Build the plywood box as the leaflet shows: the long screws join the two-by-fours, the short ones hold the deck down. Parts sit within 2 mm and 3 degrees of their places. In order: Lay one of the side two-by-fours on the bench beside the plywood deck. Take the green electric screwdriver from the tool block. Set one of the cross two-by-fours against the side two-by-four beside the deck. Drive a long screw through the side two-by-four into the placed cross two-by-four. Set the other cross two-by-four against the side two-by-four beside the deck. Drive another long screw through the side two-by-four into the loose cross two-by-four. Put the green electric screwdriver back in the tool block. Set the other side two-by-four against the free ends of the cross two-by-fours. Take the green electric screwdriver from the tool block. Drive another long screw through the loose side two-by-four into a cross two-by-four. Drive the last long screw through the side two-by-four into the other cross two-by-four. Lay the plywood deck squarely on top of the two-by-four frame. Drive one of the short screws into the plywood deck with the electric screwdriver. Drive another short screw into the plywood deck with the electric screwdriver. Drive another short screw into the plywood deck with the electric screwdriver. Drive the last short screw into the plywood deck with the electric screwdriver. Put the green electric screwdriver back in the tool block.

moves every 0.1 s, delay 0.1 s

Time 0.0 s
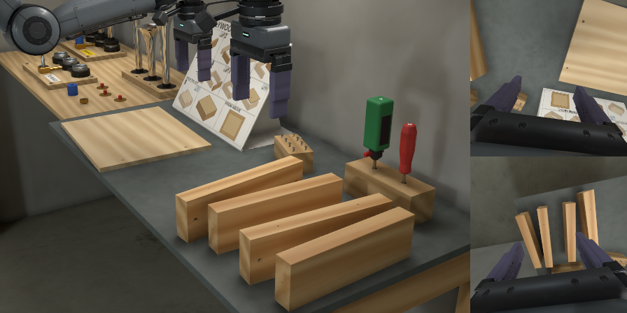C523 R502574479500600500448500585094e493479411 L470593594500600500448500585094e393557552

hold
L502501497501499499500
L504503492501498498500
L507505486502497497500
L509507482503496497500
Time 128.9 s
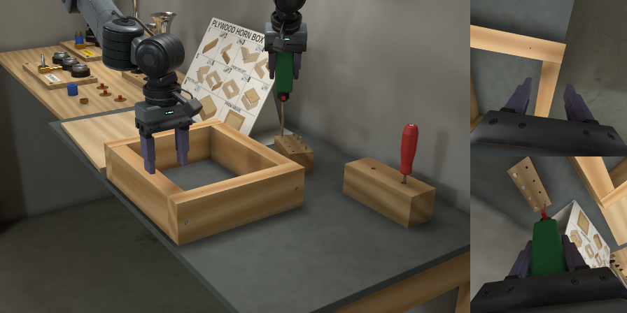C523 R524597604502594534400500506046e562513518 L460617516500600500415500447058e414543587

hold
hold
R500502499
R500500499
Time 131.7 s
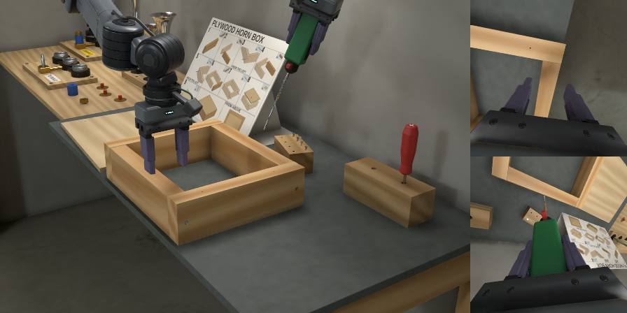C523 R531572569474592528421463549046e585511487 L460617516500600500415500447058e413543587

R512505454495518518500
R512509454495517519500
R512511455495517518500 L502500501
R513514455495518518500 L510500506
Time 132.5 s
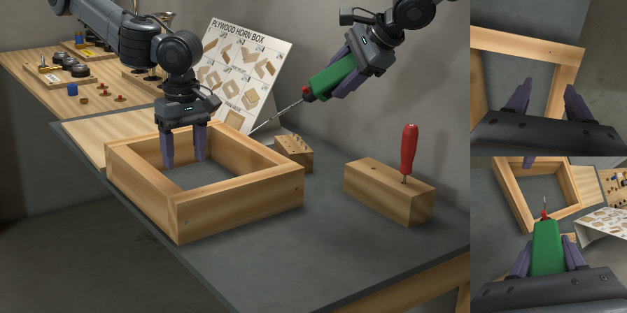C523 R542583529444573539487445583046e583510431 L473616524500600500415500447058e406544579

R515517457495518517500 L545500529
R513519458495517517500 L546501530
R512521461495517518500 L546500530
R511525464495517518500 L546500530
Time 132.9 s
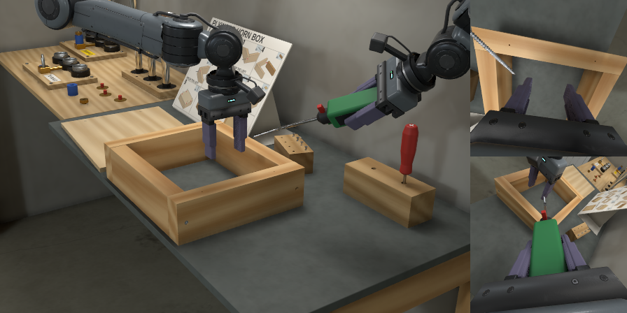C523 R548592511438560551524453585046e578504416 L493617536500600500415500447058e410548564

R509529466495518518500 L545500530
R508532469495518517500 L543500528
R507535472495517517500 L539501525
R506539475495517518500 L526507517
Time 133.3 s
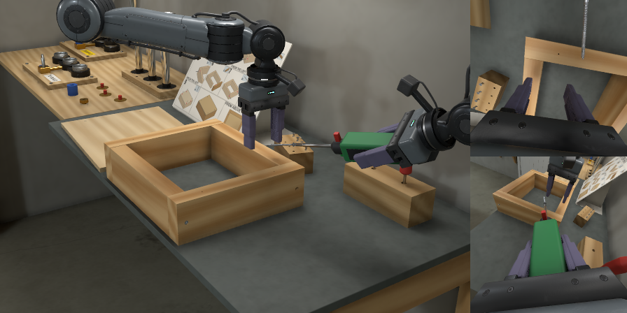C523 R551606496439547564557470577046e573508413 L512617548500600500415500447058e424552557

R505541477495517518500 L512512508
R503543478495517517500e475539512 L503509502
R504542480495517516500e473543519
R501539487496513513500e480539530
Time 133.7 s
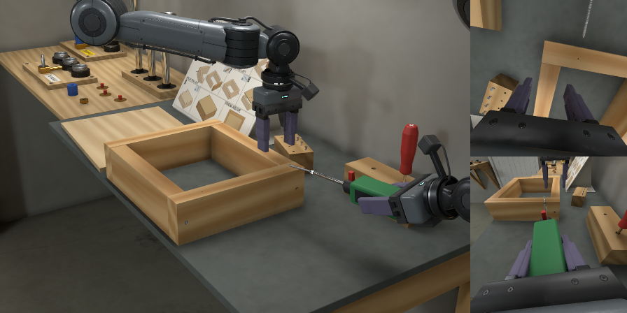C523 R553625486446536576580494559046e563524419 L516620550500600500415500447058e427552555

R499533496498508508500e488533539
R498525504499504504500e493525538
R497518506e496517532
R498510504
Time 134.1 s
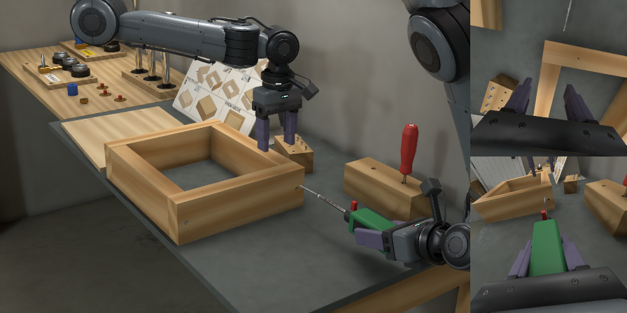C523 R552637486450534580585502552046e559536435 L516620550500600500415500447058e427552555

hold
hold
R501499500
hold
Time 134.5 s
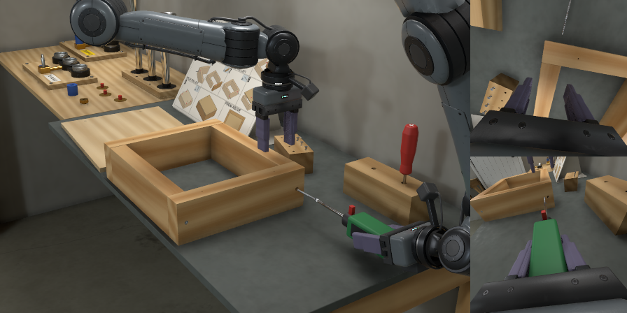C523 R552638487450534580585502553046e559537436 L516620550500600500415500447058e427552555

hold
L501507501
L501516501
L501523500
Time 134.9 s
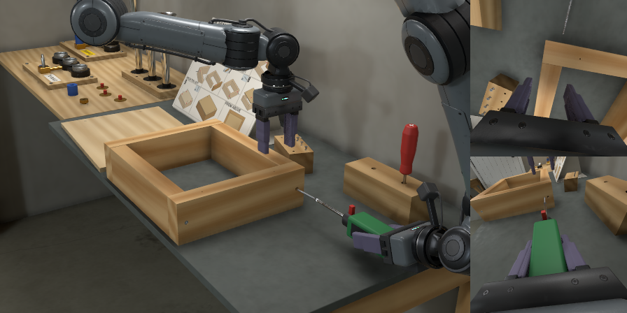C523 R552638487450534580585502553046e559537436 L516624551500600500415500447058e428552554

L500527500
L500526500e505500496
L500523500
L500518501
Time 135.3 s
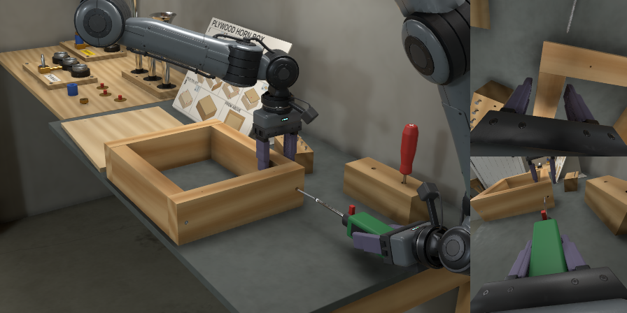C523 R552638487450534580585502553046e559537436 L516635551500600500415500447058e430553551

L500513500
L501506500500501500500
hold
L500500500
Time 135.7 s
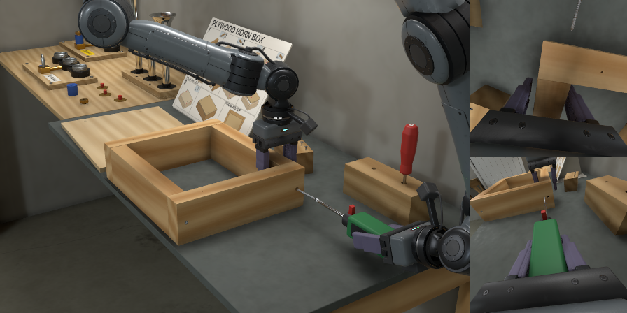C523 R552638487450534580585502553046e559537436 L516639551500600500415500448058e431553551

hold
L500500500500500500460
L500500500500500500460
L500500500500500500460
hold
